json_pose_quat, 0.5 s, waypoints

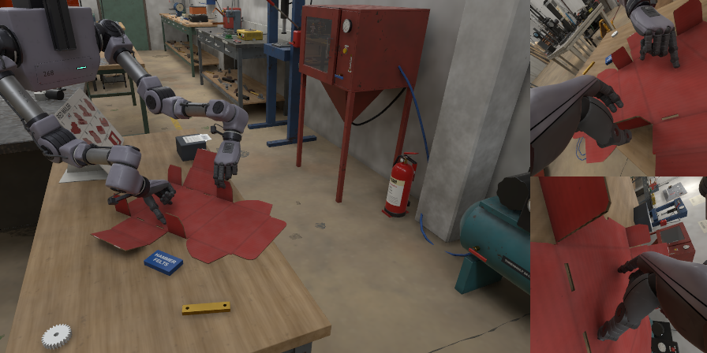R 556 -42 795, 41 29 -86, -53 85 3, 73, tips 15 -12 122, 26 107 124, 5 43 74, -11 40 66, -27 38 59. L 656 132 859, 1 1 -100, -30 95 0, 44, tips 15 -17 125, 23 -76 125, 5 -76 126, -11 -40 66, -27 -38 60. Base. Camera 1364 -749 1447, -47 76 -45, 85 53 1
{"right": {"position": [0.556, -0.042, 0.795], "rotation": [0.247, -0.262, 0.929, 0.088], "gripper": 0.073, "thumb": [0.015, -0.012, 0.122], "index": [0.026, 0.107, 0.124], "middle": [0.005, 0.043, 0.074], "ring": [-0.011, 0.040, 0.066], "little": [-0.027, 0.038, 0.059]}, "left": {"position": [0.656, 0.132, 0.859], "rotation": [0.007, -0.154, 0.988, 0.002], "gripper": 0.044, "thumb": [0.015, -0.017, 0.125], "index": [0.023, -0.076, 0.125], "middle": [0.005, -0.076, 0.126], "ring": [-0.011, -0.040, 0.066], "little": [-0.027, -0.038, 0.060]}, "base": [0.000, 0.000, 0.000]}

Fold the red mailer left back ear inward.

{"right": {"position": [0.551, -0.041, 0.783], "rotation": [0.239, -0.260, 0.931, 0.096], "gripper": 0.057, "thumb": [0.025, -0.008, 0.123], "index": [0.026, 0.109, 0.123], "ring": [-0.011, 0.040, 0.065]}, "left": {"position": [0.654, 0.132, 0.839], "gripper": 0.042, "thumb": [0.015, -0.019, 0.125], "index": [0.023, -0.075, 0.125], "middle": [0.005, -0.075, 0.126]}}
